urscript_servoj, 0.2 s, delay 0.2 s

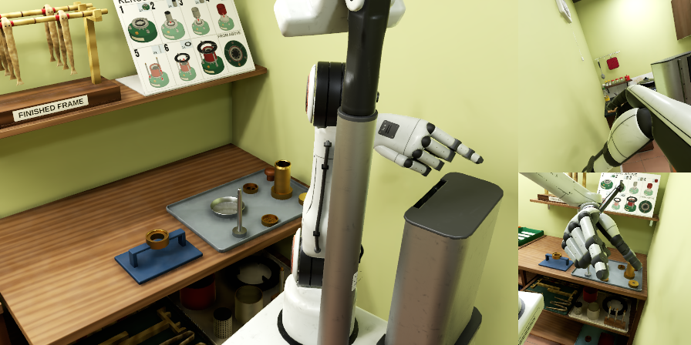R joints 58 -15 134 -113 127 136, -31 -378 391, -60 -63 -49, -80 53 30, 97, tips 21 -16 175, 22 143 178, 9 62 105, -14 57 94, -30 55 85. Torso joints 471. Base. Camera -371 760 923, 54 -69 -47, -78 -62 2
servoj([1.0128, -0.2576, 2.3473, -1.9804, 2.2125, 2.3759])
rq_move(74)
set_thumb([0.021, -0.016, 0.175])
set_index([0.022, 0.143, 0.178])
set_middle([0.009, 0.062, 0.105])
set_ring([-0.014, 0.057, 0.094])
set_little([-0.030, 0.055, 0.085])
set_torso([0.471])
set_base([0.000, 0.000, 0.0000])

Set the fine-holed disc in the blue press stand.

servoj([0.9863, -0.2443, 2.3278, -1.9546, 2.2262, 2.3606])
rq_move(81)
set_thumb([0.021, -0.013, 0.176])
set_index([0.022, 0.142, 0.178])
set_base([-0.001, 0.001, -0.0001])
